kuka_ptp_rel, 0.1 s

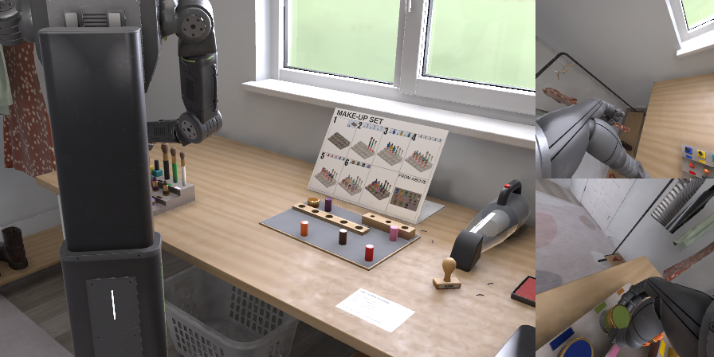R joints 17 6 -43 69 32 -44 -27, 460 23 824, -1 -1 -100, 54 84 -1, 32, tips 13 15 105, 20 59 106, 6 59 105, -8 36 47, -18 35 43. L joints 131 25 -112 102 88 -69 77, 547 32 1351, 0 0 -100, -100 0 0, 81, tips 13 10 103, 18 -89 104, 3 -90 105, -11 -90 102, -24 -88 86. Torso joints 917. Base. Camera -1330 -223 1511, 92 -12 -36, -13 -99 0

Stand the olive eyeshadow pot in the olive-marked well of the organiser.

R: GRIP(16.9)
